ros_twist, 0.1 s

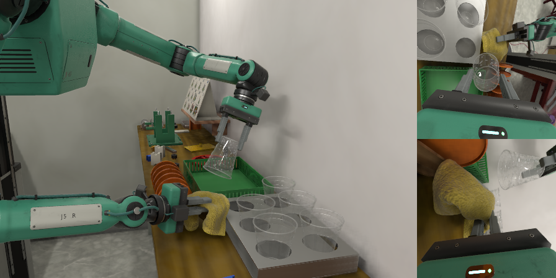R 426 -24 86, 87 46 -16, 14 8 99, 12. L 508 99 218, -36 -27 -90, -92 -8 39, 58. Base. Camera 347 -817 452, 11 97 -23, 99 -11 0

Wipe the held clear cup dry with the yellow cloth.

right_twist: {linear: {x: 0.000, y: 0.000, z: 0.000}, angular: {x: 0.00, y: 0.00, z: 0.00}}
right_gripper: {position: 0.007}
left_twist: {linear: {x: 0.030, y: -0.117, z: -0.047}, angular: {x: 0.40, y: -0.54, z: -0.23}}
left_gripper: {position: 0.056}
cmd_vel: {linear: {x: 0.000, y: 0.000}, angular: {z: 0.00}}
